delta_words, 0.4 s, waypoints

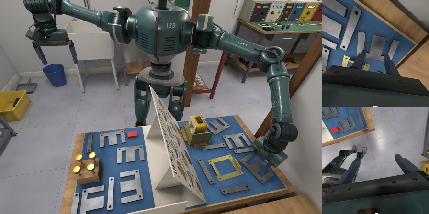R -407 338 653, 1 100 1, -99 1 -15, 110. L 439 639 375, -1 100 0, 48 0 -88, 50. Base. Camera 693, 3 66 75, 100 -4 0

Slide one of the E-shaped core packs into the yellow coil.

R right 0 L right 1 down 29 near 2 tipaway 0 B500500500
